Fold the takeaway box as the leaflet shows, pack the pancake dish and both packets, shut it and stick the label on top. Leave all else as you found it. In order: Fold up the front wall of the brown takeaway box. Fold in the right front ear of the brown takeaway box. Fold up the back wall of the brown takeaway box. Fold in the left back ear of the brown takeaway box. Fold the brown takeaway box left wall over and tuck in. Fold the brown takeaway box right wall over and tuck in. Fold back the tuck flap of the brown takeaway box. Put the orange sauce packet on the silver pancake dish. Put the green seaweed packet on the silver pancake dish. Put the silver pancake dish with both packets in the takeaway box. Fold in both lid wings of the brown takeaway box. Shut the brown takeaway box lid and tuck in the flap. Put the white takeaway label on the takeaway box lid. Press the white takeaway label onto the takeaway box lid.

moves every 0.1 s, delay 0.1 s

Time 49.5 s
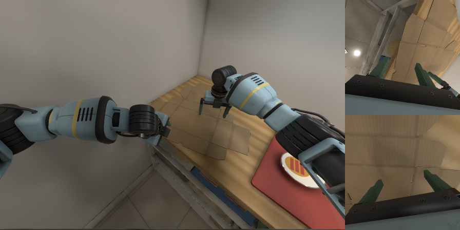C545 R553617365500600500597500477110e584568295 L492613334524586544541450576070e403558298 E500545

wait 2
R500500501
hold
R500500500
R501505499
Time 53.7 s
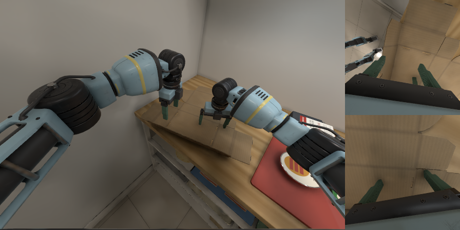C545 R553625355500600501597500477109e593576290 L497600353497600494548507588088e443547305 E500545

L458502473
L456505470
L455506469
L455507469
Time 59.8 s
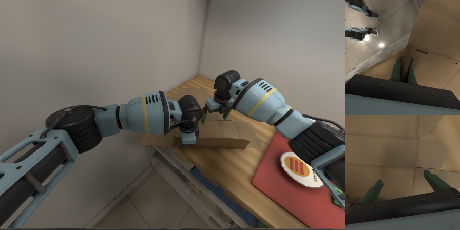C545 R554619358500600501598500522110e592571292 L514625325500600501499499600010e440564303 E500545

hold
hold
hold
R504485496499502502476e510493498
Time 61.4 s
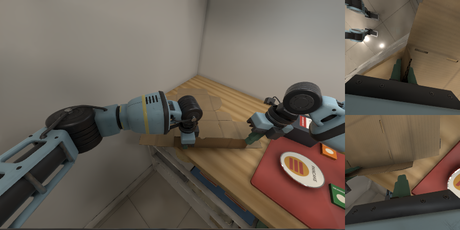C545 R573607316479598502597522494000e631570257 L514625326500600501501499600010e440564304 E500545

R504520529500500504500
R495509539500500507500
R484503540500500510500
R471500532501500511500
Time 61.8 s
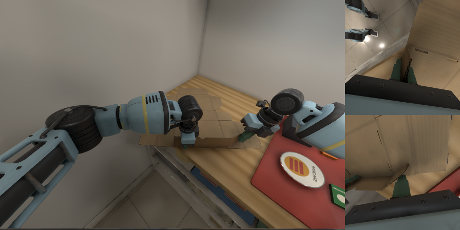C545 R572615327471596501596529494000e627574260 L514625326500600501501499600010e440564303 E500545

R461500519501500511500
R457500500500500510500
R461501486500500509500e497509498
R473501481501500506500
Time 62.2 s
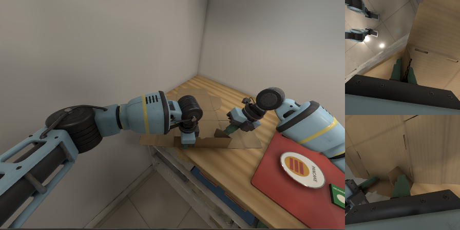C545 R556614332457590502590544495000e619580267 L514625326500600501501499600010e440564303 E500545

R485500487
R494496514502502501500
R501492542505503502517
R512489554506504504500
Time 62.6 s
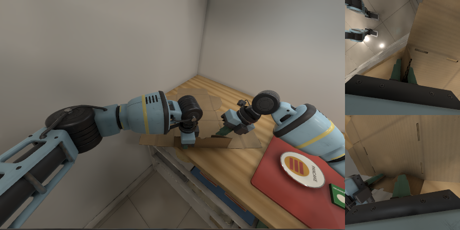C545 R550613333453588506588547495000e619581267 L514625326500600501501499600010e440564304 E500545

R522489552506504507535
R531489548507504509500
R536491544506504510521 L500511500
R540492541505503509500 L500506500498500499500
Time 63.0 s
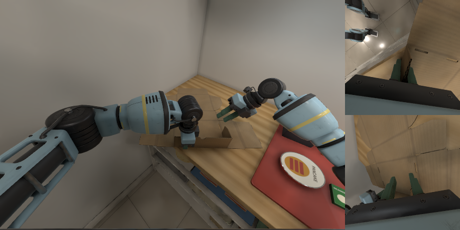C545 R561608354445581517582557495041e615579273 L514625326500600501501499600010e440564303 E500545

R543495537504503507511 L500500500497501497500
R542505533503502506500 L500494500497500496500
R535516527502502505500 L500488500497500495500
R519528516 L500485500497500495500
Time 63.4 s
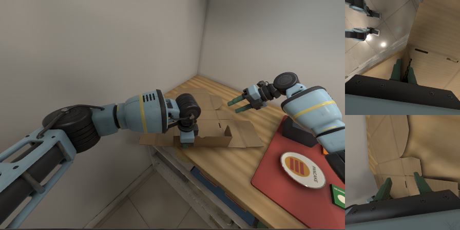C545 R578608368436573523575566496059e611576278 L514623325503600498501502600010e438564303 E500545

R502534506501501500500 L499486500497500496500
R490524500 L500491500
R485508500
R486497500 L501500500500500499500
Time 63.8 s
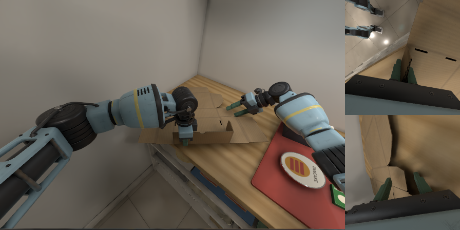C545 R579618370436572525574567496059e606578281 L513619325507600495501505600010e436562303 E500545

R486493500e502498500 L500504500501501500500
R485490500500500497500 L500518499502501504500
R484487500500500493491 L501531499504500507500
R483487500500500489500 L501525499503500505500
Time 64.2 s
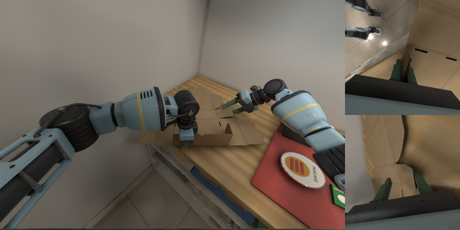C545 R573615371438575525576564496059e606578280 L514623325503600498501502600010e437563303 E500545

R500500500500500500476 L500500500500500500500
hold
L501501500499500500500
hold
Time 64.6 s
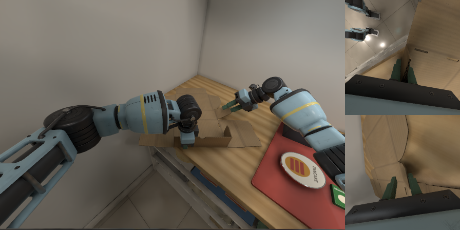C545 R572614371440576525578563496031e606577281 L514625325502600500501500600010e438564303 E500545

hold
R498500500500500499500 L499501499
R492496503500498493500 L500504499500501500500
R484492506499497487494 L500506500500502501500
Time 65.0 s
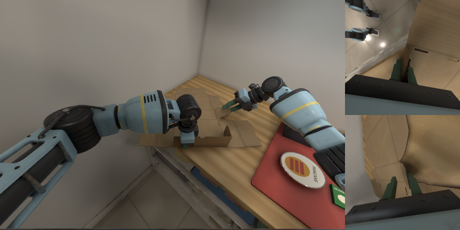C545 R571613371441577524579562496031e606577281 L514625325502600499501501600010e438564303 E500545

R482495508498497482500 L500508500499503501500
R485503508496497479484 L499510500
R492508509496498479500
R498509509496499482488 L499510500499501501500
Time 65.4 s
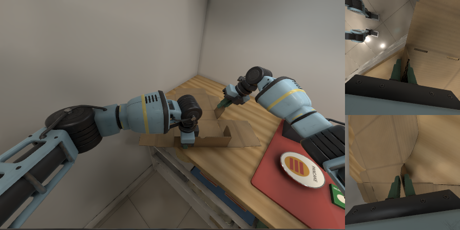C545 R564612375463591518592538497012e599571289 L514625326501600500503500600010e439564303 E500545

R501507506498499490500
R498503503499499497500 L500510499
hold
hold
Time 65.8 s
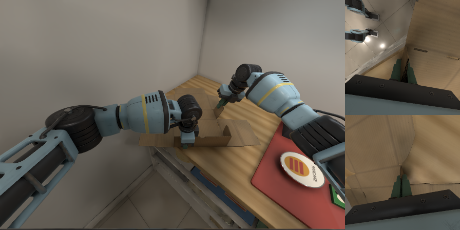C545 R565614376476596515597525497002e592567293 L514625326500600500502500600010e440564303 E500545

hold
R499498494504496501500
R499494486508492500500
R499492478509491499500
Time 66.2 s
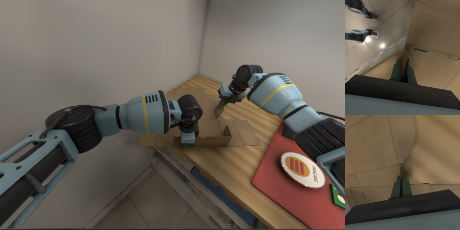C545 R565613375476595519597524501002e595568291 L514625325500600500503500600010e440564303 E500545

R499493475508491499500
R498497475507491498500e528505480
R497501475507491497500
R497505474507492496500
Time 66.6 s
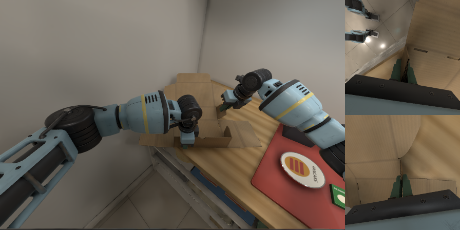C545 R565610366479593531598518513004e608572282 L514625325501600500504500600010e439564303 E500545

R497507474506493496500
R498511476506494495500
R498515477505495494500
R498519478504495493500
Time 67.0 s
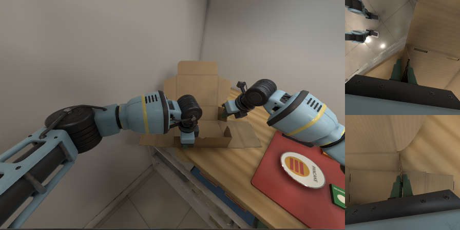C545 R565612357485590541598507520004e616574274 L514625325501600500504500600010e439564303 E500545

R499521481503496493500
R500522486503497495500
R500522491504498498500
R500524495502499499500
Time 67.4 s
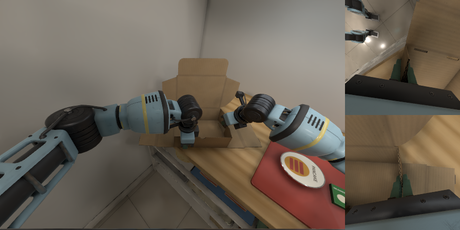C545 R565618351490587549597498523004e620577268 L514625326501600500504500600010e439564303 E500545

R499523499
R499523499498498498500
L500510500
hold
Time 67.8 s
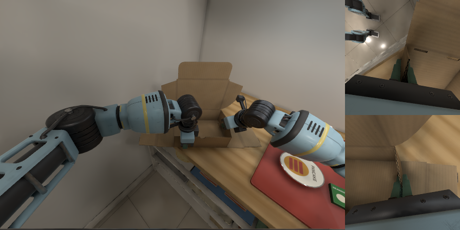C545 R566620351490585551597498523003e621579266 L514625326501600499504501600010e440564304 E500545

R497519500
L500501502499500500500
hold
hold
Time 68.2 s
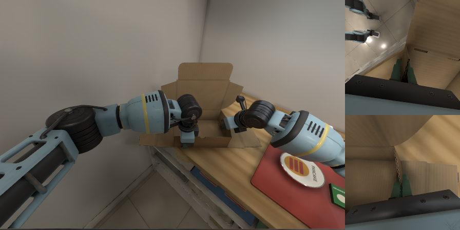C545 R565620351490586551597498523002e621579266 L514625326500600498503502600010e440564304 E500545

hold
L500502503501500500512
hold
hold
hold
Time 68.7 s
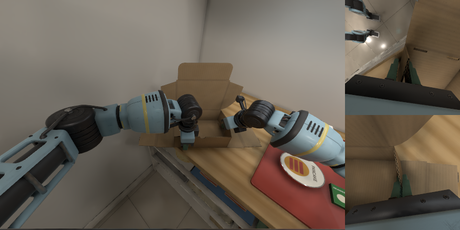C545 R565621351490586550597498523002e621579266 L514625326500600499503501600022e440564304 E500545

L500502503500500500524
L500501507
L500500512501501501534
L500496514
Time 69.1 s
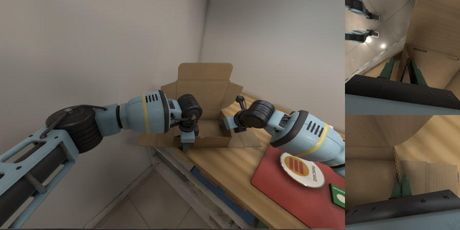C545 R565621351490586551597498523002e621579266 L514625327500600499503501600046e440564304 E500545

L501491515500501500524
L501483514
L500476512500501500500
L500464508500501500500
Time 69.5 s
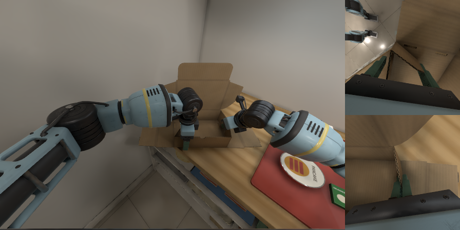C545 R565621351490586551597498523002e621579266 L514621332500600500505500600083e442561304 E500545

L499454504500501500486
L486457504501511496500
L470468506503523492472
L460482510507528490500
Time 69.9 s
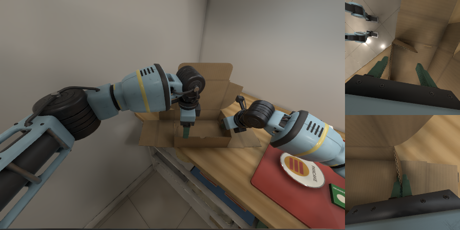C545 R565621351490586551597498523002e621579266 L512603334502600501512499599069e438552305 E500545

L459493512512529488484
L460502514515528487500
L461506516516526486481
L464513522517522486500
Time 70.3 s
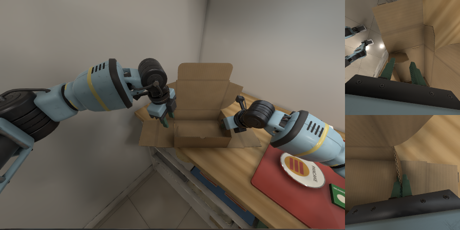C545 R565621351490586550597498523002e621579266 L495598339522597512550479584040e412554302 E500545

L467519530519518486482
L473524538519514486500
L480527543517510487491
L487526547515508490500
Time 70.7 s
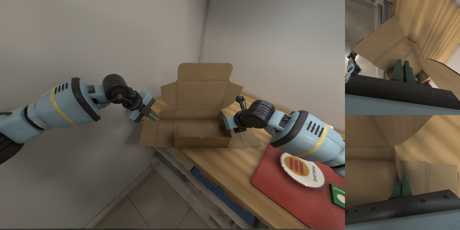C545 R565621351490586551597498523002e621579266 L481605351547584526562447558007e392564292 E500545

L494522549513507493500
L511516543509506496500
L529511531505505499500
L530506507503504500500
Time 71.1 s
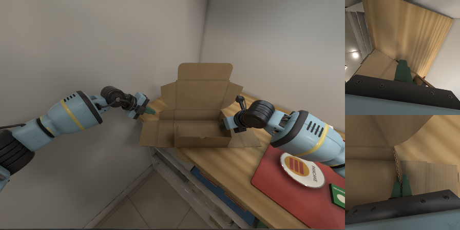C545 R565621351490586551597498523002e621579266 L479614369560572535560431539000e396572292 E500545

L519503484503502501500
L510501472506504508500
L510500470509508517500
L515500473510510523500
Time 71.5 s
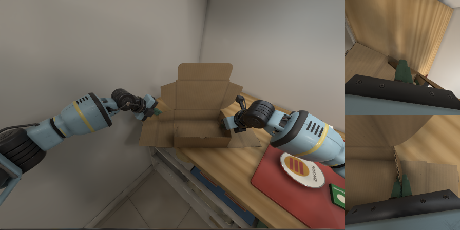C545 R565621351490586551597498523002e621579266 L488615365559572536566431531000e399573293 E500545

L519500477510511527500e518479515
L524501483509512528500e532477520
L527500489508512528500
L529501496506510529500
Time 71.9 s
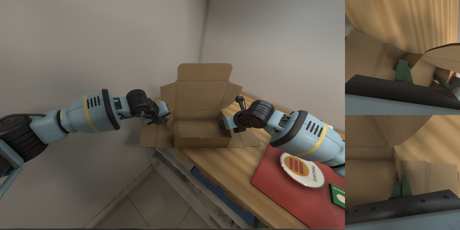C545 R565621351489586550597498524002e621579266 L495615355536584542590457508000e406565298 E500545

L531500502504507529500
L532500510503504522500
L532500517501502513500
L524501521500500506500
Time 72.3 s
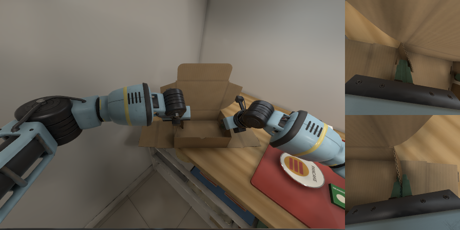C545 R565621351490586550597498523002e621579266 L508614355506588547600495495000e431557305 E500545

L514501518
L497501501500500499500
L482501481500500497500
L471502477499500490500
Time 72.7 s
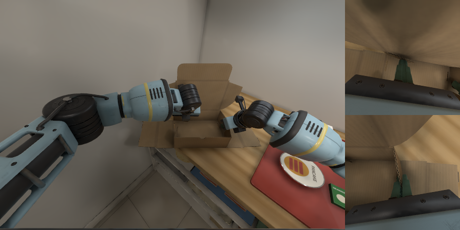C545 R565621351489586550597498524002e621579266 L514614359502588547600501495000e441556305 E500545

L467502484497500483500
L458498492495501484500
L451493497493502490500
L448491498492502492500
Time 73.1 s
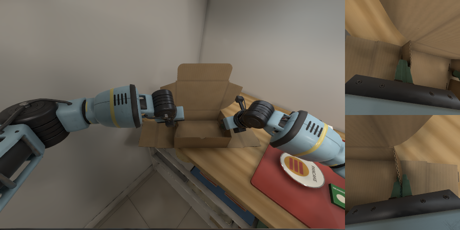C545 R565621351489586550597498524002e621579266 L500614352518588544598482495000e416559303 E500545

L448492498492502491500
R499517500499499501500 L447495497492503490500
R499517500499499506500 L448497497492503490500
R499517500500499509500 L452502498493502491500
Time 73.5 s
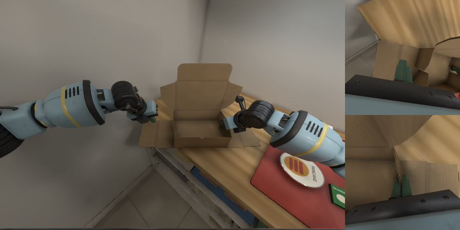C545 R565621351489586550597499524002e621579266 L477610351531589532595469494000e393558294 E500545

R499517500500499510500 L457508500494501493500
R499517500500499507500 L472508501497501496500
L490505501
hold
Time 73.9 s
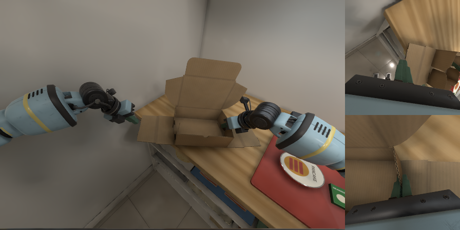C545 R565621351478583551597511524002e624579262 L459612350541588525591459495000e380560284 E500545

L501501502499500500500
hold
L500501502
hold
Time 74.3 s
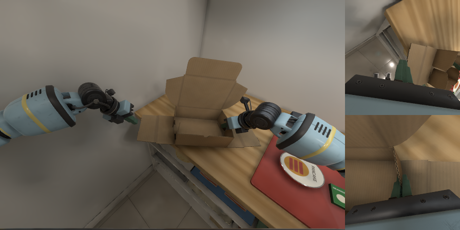C545 R565621351478583551596512524002e624579262 L459612350542588524591458495000e379560284 E500545

hold
L501502502
L501503503
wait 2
L501503502
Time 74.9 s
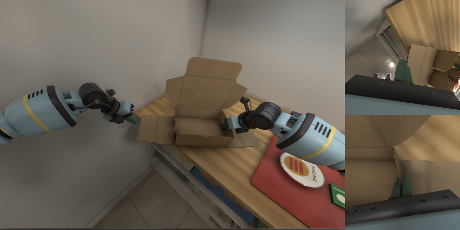C545 R565621351478583551596512524002e624579262 L459612350542588524591458495000e380560284 E500545

L501512499500499500500
L502522495500498500500
L505525494500497500500
L510519496
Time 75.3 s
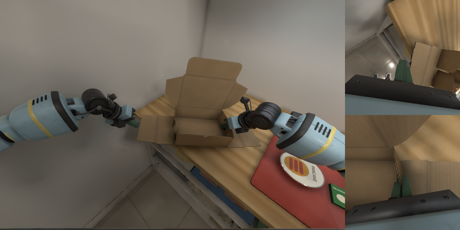C545 R565621351478583551596512524002e624579262 L459618348541588525591458497000e380562283 E500545

L512500498
L512481501
L513470502
R498516500500499498500 L518469501
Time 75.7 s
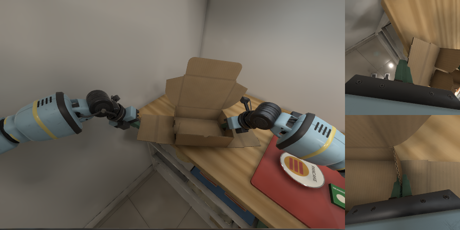C545 R565621351478583551596511524002e624579262 L464615347541588526591458498000e381563284 E500545

R498516500500499495500 L530470502499500500500e516485517
R498516500499499493500 L540473502e524484522
R498516500499500492500 L546479503e530490523
R498516499499500492500 L549485503e535494523
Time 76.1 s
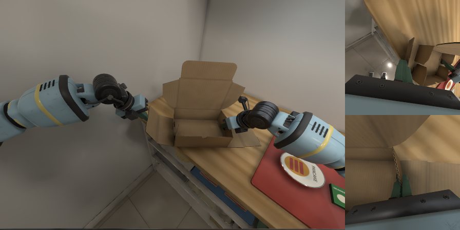C545 R565621351484585551597504524002e623579264 L476602347540588526591459498000e387556290 E500545

R499516499499500493500 L551490503e538495522
L549492503500500500522
L540497502500500503500
L529503502500500506540
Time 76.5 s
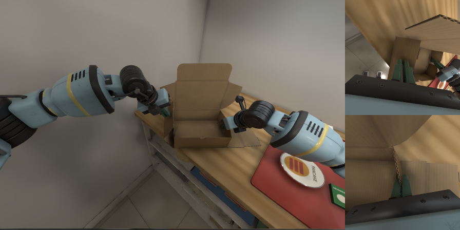C545 R565621351489585551597498524002e621579266 L497597347540588526591459498013e403554299 E500545

L518511504502499507500
L510520506504498508520
L507528508507498512500
L507533510508498516489
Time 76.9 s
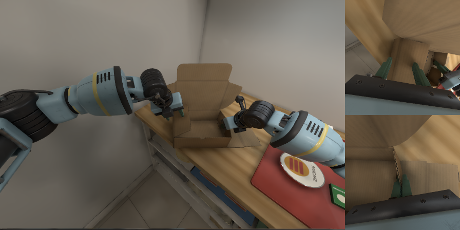C545 R565621351489585551597498525002e621579266 L504602348529591531595470498055e415553303 E500545

L504537511508498518500
L499538511507498519491
L496537510504499519500
L496535510501500517484
